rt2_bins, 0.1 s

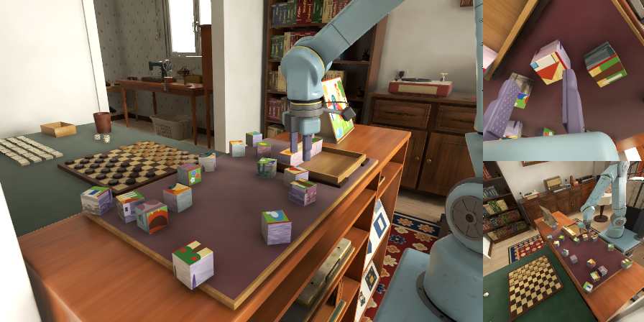R 402 -22 95, -5 -5 -100, -82 57 1, 52. Base. Camera 125 559 309, 58 -74 -34, -78 -62 0

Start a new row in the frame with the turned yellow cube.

0 127 129 125 132 125 145 72 128 128 128
